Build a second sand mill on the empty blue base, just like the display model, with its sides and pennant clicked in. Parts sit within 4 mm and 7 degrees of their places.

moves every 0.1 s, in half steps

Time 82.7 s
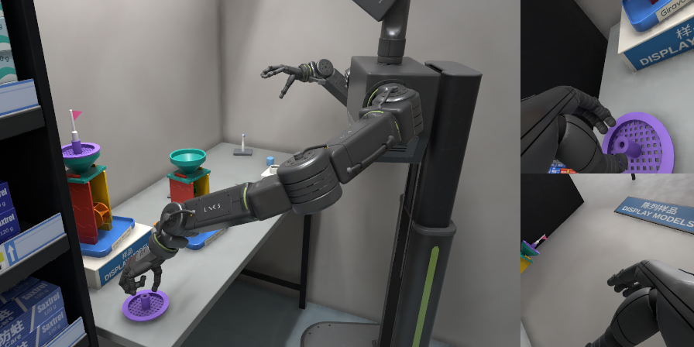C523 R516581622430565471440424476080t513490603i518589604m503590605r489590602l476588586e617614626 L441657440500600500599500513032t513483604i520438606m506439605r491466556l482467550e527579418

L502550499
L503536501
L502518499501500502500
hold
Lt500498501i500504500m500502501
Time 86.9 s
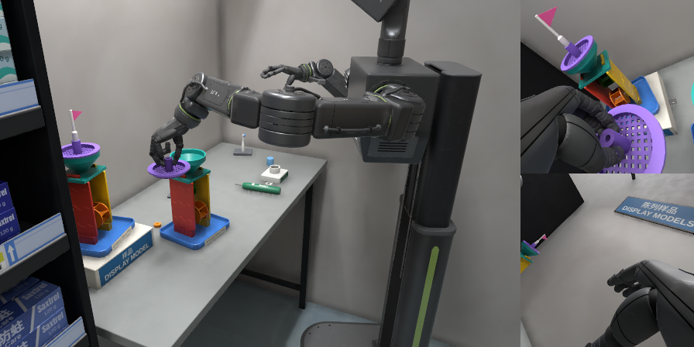C523 R516581622430565471440424476080t513490603i518589604m503590605r489590602l476588586e617614626 L449598493499600501600501505013t512475604i520449605m505449605r492465549l482466544e516551431

L521418618e478394593
L521430622500504500500e484406602
L521452622500504500500e482432604
L519500610500504500500e478472591
L515544588501504502500e475504571
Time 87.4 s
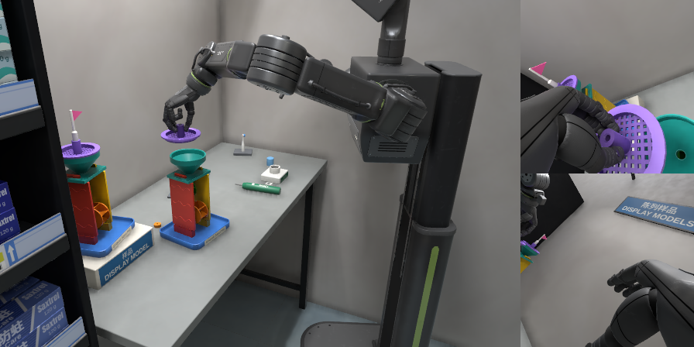C523 R516581622430565471440424476080t513490603i518589604m503590605r489590602l476588586e617614626 L453586518499600500600501503013t512475604i520449605m505449605r492465549l482466544e512534451

L511568555e476524547
L507566525
L505544507i499506498r500499499l500499499
hold
hold
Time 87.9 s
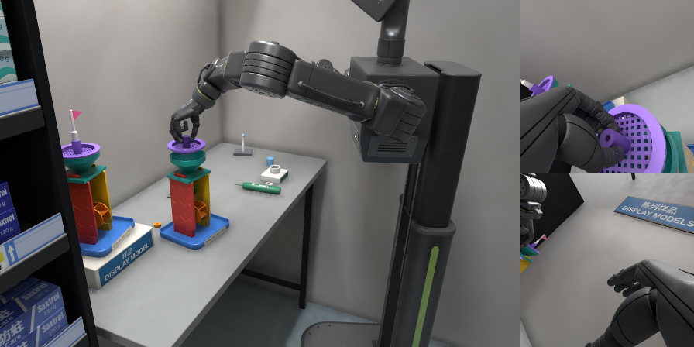C523 R516581622430565471440424476080t513490603i518589604m503590605r489590602l476588586e617614626 L454597525499600501600501501013t512475604i520449605m505449605r492464548l482465544e509538456

hold
hold
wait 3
L502500495
hold
hold
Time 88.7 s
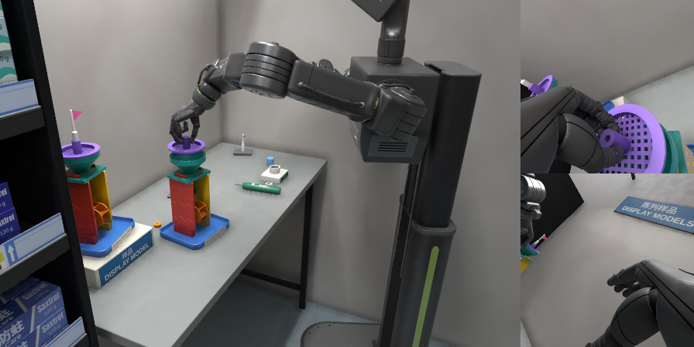C523 R516581622430565471440424476080t513490603i518589604m503590605r489590602l476588586e617614626 L454597525498600501600502501013t512475604i520449605m505449605r492464548l482465543e509538456

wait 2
L504502499499500498500
L506506500
L506516500497500499500
L506524498
L503530497
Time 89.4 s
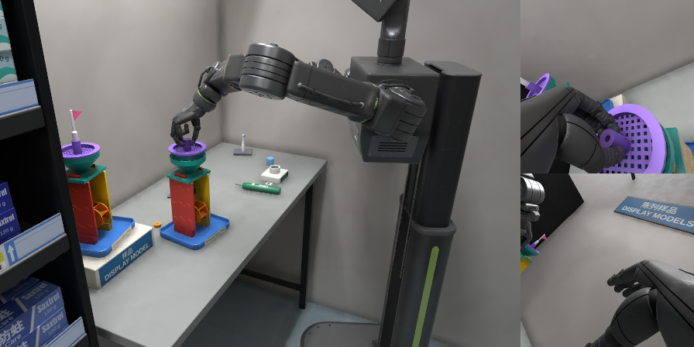C523 R516581622430565471440424476080t513490603i518589604m503590605r489590602l476588586e617614626 L455600525499600500600501501013t512475604i520449605m505449605r492464548l482465543e509539457

L503528497
L501520497
hold
hold
hold
Lt501494499i499504499m500502499
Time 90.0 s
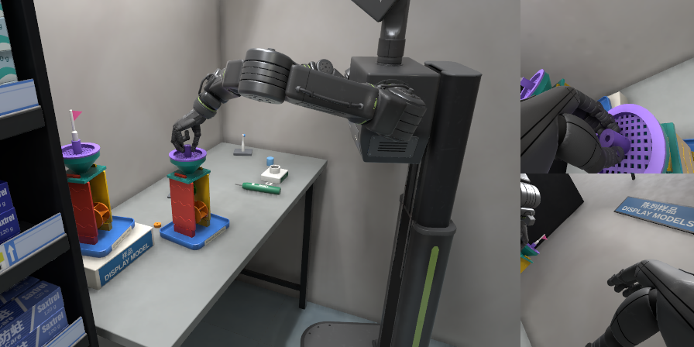C523 R516581622430565471440424476080t513490603i518589604m503590605r489590602l476588586e617614626 L455604525499600500600501501015t512476605i520449606m505449606r492464548l482465543e508541457

Lt500498500i500501500m500501500
Lt500501500i500499500m500499500
Lt500501500i500499500
Lt500502500i500498500m500498500
Lt500502500i500497500m500497500
Lt500505500i500493500m500493500r500500501l500500501
Li500493500m500493500r500502503l500502502
Lr500502505l501502503
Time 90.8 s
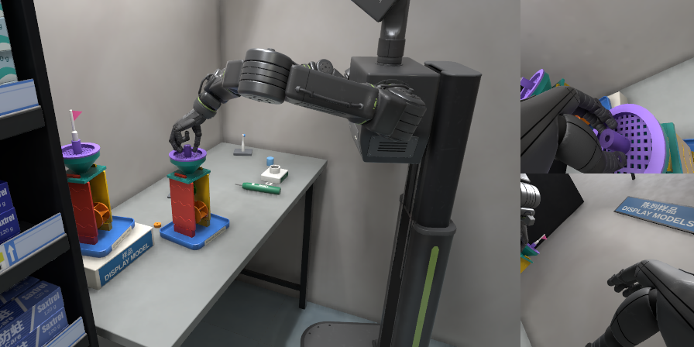C523 R516581622430565471440424476080t513490603i518589604m503590605r489590602l476588586e617614626 L455604525499600500600501501028t512481605i520441605m505441605r492466550l482466545e508541457

Lt501501500r500501504l500501502
Lr500500503l500500502
Lr500500503
Lr500500502l500500501
Lr500500502l500500501
Ll500500501
Ll501500502
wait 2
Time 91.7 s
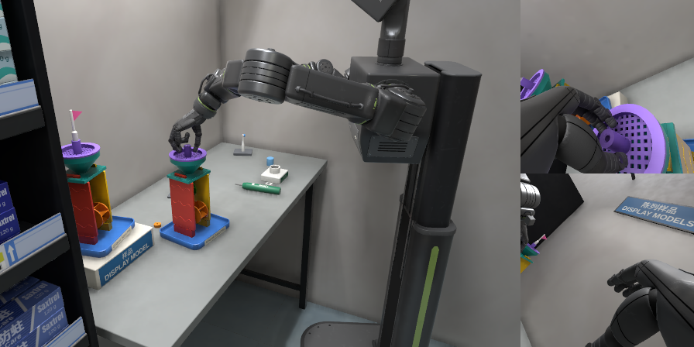C523 R516581622430565471440424476080t513490603i518589604m503590605r489590602l476588586e617614626 L455604525499600500600501501030t513482605i520440606m505440605r492466556l482467549e508541457

L504484499l500500501
L504468499t500496500i500504500m500503500
L503448497t500494500i500506500m500505500e510472498
L505434496502498499500i500506500m500505500
L510422492504494501500t500499500i499501500m500501500
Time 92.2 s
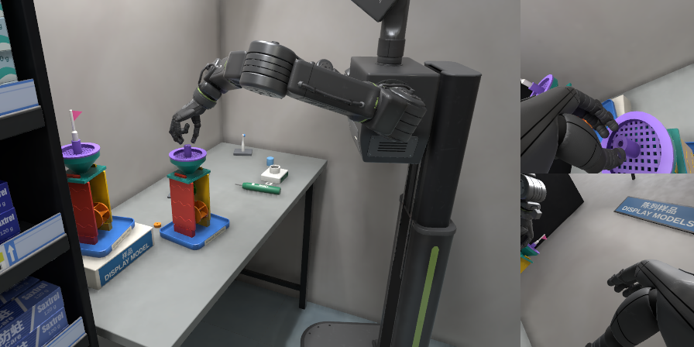C523 R516581622430565471440424476080t513490603i518589604m503590605r489590602l476588586e617614626 L455596525499600500600501502019t513476605i520446606m505444606r492466556l482467550e509538457

L515418488507492502500t500491498i499505499m500505499r500500499l500500499e524454483
L520430484510492503500t500498500i500502500m500503500r499500500l500501500e528448483
L521448482509492501500t500494499i500504499m500503499r500500499l500500499e526454484
L516468486t501488496i499507498m500506497r500500498l500500498
Lt500502500i500499500m501500500r500500501l500500501
